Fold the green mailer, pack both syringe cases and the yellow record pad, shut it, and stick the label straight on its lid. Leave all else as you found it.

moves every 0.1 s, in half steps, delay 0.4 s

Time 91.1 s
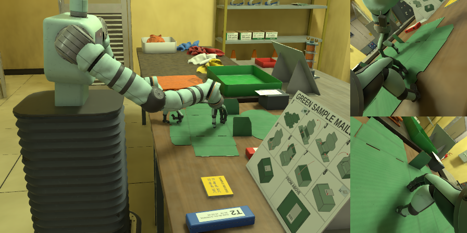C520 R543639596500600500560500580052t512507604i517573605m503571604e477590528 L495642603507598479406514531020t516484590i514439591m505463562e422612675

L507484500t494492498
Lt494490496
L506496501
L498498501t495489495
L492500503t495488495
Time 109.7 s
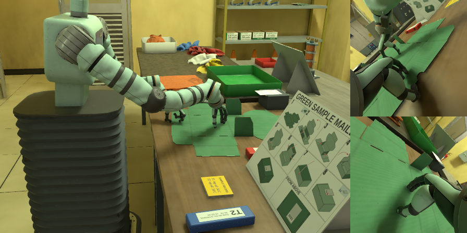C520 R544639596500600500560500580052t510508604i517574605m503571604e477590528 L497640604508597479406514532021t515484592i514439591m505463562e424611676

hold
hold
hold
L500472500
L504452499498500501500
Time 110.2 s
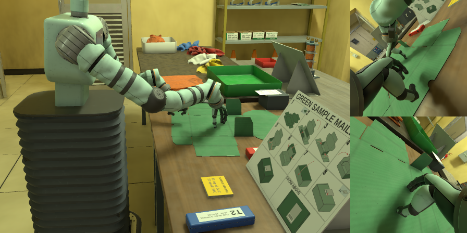C520 R544639596500600500560500580052t511508604i517573605m503571604e477590528 L500633604514598487407518533019t513482590i514439591m505463562e427611673

L520480501491504508500
L528518506485506514500
L492540505488504510500
L451550501
R494524494 L450548499
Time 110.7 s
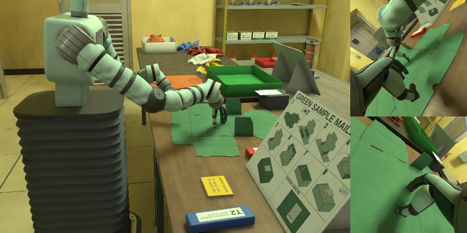C520 R544639596500600500560500580052t511508604i517574605m503571604e477590528 L501627604514598486407518533019t513482590i514439591m505463562e429611673

L473538499
L490526499
L499516498
L502512499e502498503
L503510501
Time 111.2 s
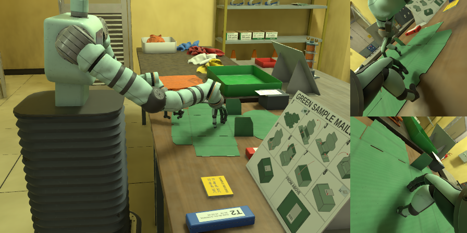C520 R544639596500600500560500580052t510508604i517574605m503571604e477590528 L495639605508597479407515534019t513482590i514439591m505463562e422611676

L510508501
L519506500
L523506499t499501502
L523506499
L523506502
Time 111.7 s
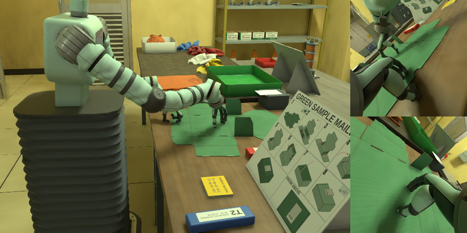C520 R544639596500600500560500580052t510508604i517574605m503571604e477590528 L494642605507597479407515534018t514482589i514439591m505463562e420611677

L526508500
L523502499t496497501
L519496500t494494500
L516490499t493492498
L513486498t492490497
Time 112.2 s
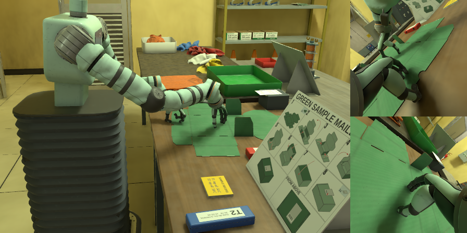C520 R543639596501600500560500580051t509509604i516574605m503572604e477590528 L498642605507597479407514534023t518486591i514439591m505463562e424610676

Lt494488496
L507494500t495487495
L498498501t495486494
L491502501t496485493
L484504501t497486494
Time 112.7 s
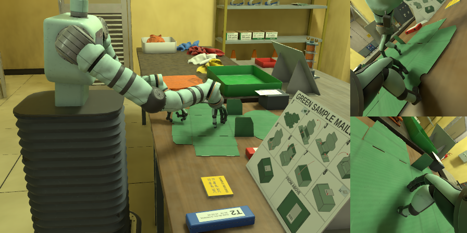C520 R544639596501600500560500580051t510508604i517574605m503571604e477590528 L500640604507597479407514534026t515490594i514439591m505463562e426610676

L484504501
L491508501
L502514499t500499500
L513510498t502506504
L522502500t503508504
